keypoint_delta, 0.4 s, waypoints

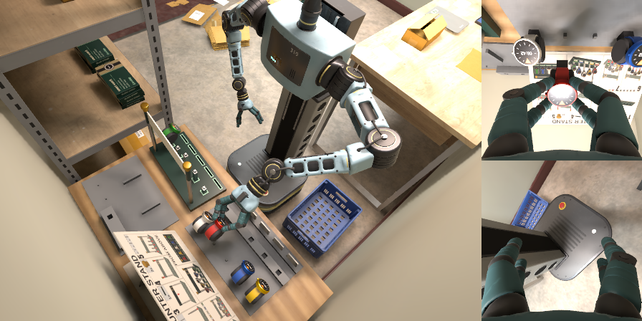R 170 1317 1067, 34 79 -51, -89 45 11, 112, tips 19 -66 131, 19 66 131, -19 66 131, -19 -66 131. L 27 886 326, -62 59 -52, 64 0 -77, 19, tips 19 18 130, 19 -18 130, -19 -22 131, -19 23 131. Base. Camera 1880, 8 85 52, 100 -9 0

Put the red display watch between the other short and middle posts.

R500500500499500500499500500t500500500i500500500m500500500r500500500 L474486604491502514510502491t499486494i500524488m500530486r500470487 B501500500
